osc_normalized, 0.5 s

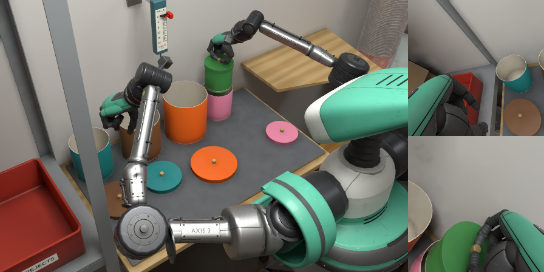R 707 -165 237, 5 1 -100, 98 20 5, 3, tips 18 34 106, 19 58 108, 6 45 63, -10 43 56, -22 42 51. L 482 337 353, 0 0 -100, -85 -53 0, 11, tips 15 -28 124, 15 -65 126, 7 -44 75, -10 -40 66, -22 -39 59. Base. Camera -294 696 1111, 57 -46 -68, -61 -79 3

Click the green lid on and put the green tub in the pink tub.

[0.001, 0.004, 0.003, 0.000, 0.000, 0.000, 1.00, 0.000, 0.000, 0.000, 0.000, 0.000, 0.000, 0.000, 0.000, 0.000, 0.000, 0.000, 0.000, 0.000, 0.000, 0.000, 0.000, 0.000, 0.000, 0.000, 0.000, 0.000, 0.76, 0.000, 0.000, 0.000, 0.000, 0.000, 0.000, 0.000, 0.000, 0.000, 0.000, 0.000, 0.000, 0.000, 0.000, 0.000, 0.000, 0.000, 0.000]
